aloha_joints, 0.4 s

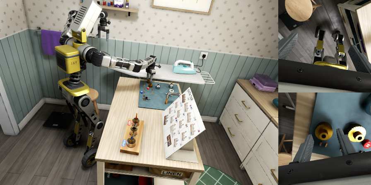R joints 74 33 -74 49 -105 87 35, 586 -313 54, 0 0 -100, -35 -94 0, 50. L joints 133 37 -102 101 126 -98 63, 378 143 358, 0 0 -100, 0 -100 0, 110. Torso joints 444. Base. Camera -678 -1207 852, 66 52 -53, 67 -73 11
[2.321, 0.654, -1.781, 1.769, 2.197, -1.712, 1.098, 1.00, 1.300, 0.571, -1.293, 0.852, -1.827, 1.518, 0.616, 0.46, 0.444, 0.000, 0.000, 0.000]

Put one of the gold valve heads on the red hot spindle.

[2.321, 0.654, -1.780, 1.769, 2.197, -1.712, 1.098, 1.00, 1.268, 0.550, -1.301, 0.813, -1.834, 1.471, 0.601, 0.46, 0.444, 0.000, 0.000, 0.000]
